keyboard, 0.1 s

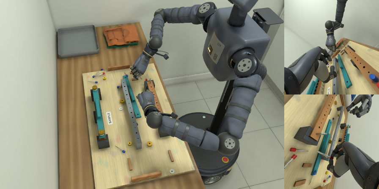R -33 1033 1076, -57 80 19, -16 11 -98, 1, tips 18 34 106, 19 56 107, 7 45 62, -10 43 56, -22 42 50. L 27 1000 847, -26 81 53, 3 55 -83, 8, tips 18 -30 106, 18 -64 108, 7 -43 74, -10 -41 66, -21 -40 59. Base. Camera 1143, 1 75 67, 100 -1 0

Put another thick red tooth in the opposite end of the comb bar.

R> d6 r7 s21 e2 j5 x1 thumb 1 1 -1 index 1 -1 -1
